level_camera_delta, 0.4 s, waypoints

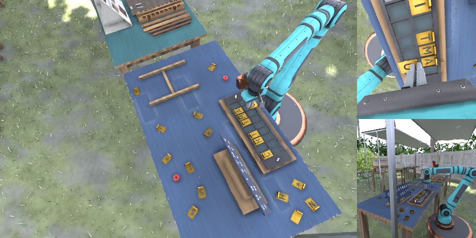R 268 974 607, -1 100 1, -93 0 -38, 3. Base. Camera 1918, -9 87 49, 99 10 0

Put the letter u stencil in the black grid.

R519538448499500499497
